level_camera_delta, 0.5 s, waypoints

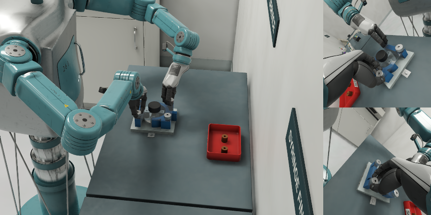R -81 989 1272, 1 100 -1, 34 0 94, 17, tips 15 31 124, 24 63 125, 6 62 125. L 34 990 1347, 0 100 0, 40 0 92, 17, tips 17 -29 124, 24 -61 125, 6 -61 125. Base. Camera 1062, 0 61 80, 100 0 0

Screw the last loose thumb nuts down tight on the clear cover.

R501500501501613501485t502515495i498492498m499491496 L501500500500613500485t499486496i499510497m500506498 B500500500
